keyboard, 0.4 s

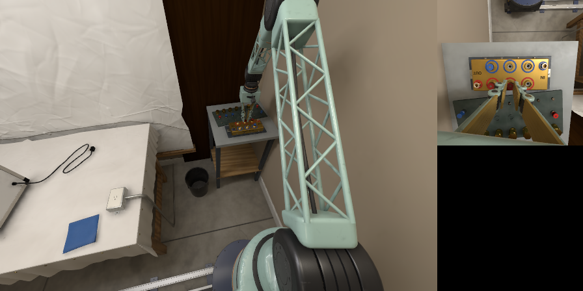R 201 772 908, 0 100 0, -100 0 -5, 18. Camera 859, 0 77 64, 100 0 0

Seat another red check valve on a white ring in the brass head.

> d1 z13
